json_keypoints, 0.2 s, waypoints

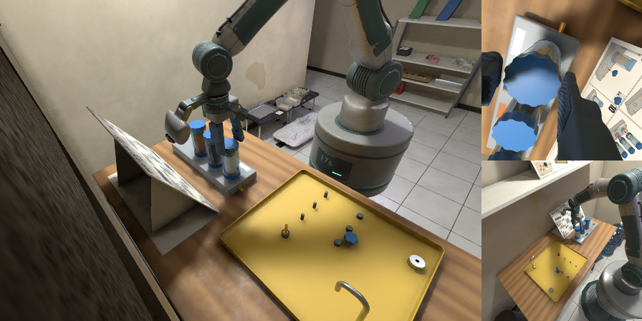R 564 -142 161, 0 -1 -100, 99 14 0, 63. Base. Camera 857 328 569, -47 -61 -64, -77 63 -4
{"arm": {"points": [564.6, -140.6, 281.0, 523.6, -147.4, 161.1, 605.3, -135.8, 160.9]}, "base": [0.0, 0.0, 0.000]}

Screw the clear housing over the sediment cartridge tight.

{"arm": {"points": [558.6, -126.9, 281.3, 526.2, -152.6, 161.5, 590.7, -102.0, 161.2]}, "base": [0.5, 0.6, 0.000]}
